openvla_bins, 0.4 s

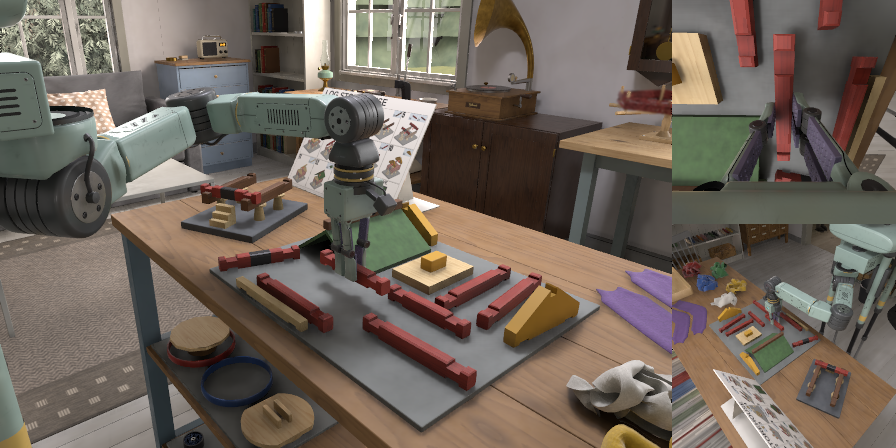R 29 68 878, 1 93 37, -77 24 -59, 19. Base. Camera 1253, 0 -93 -37

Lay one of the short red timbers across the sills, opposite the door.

128 122 126 128 128 128 20 128 128 128
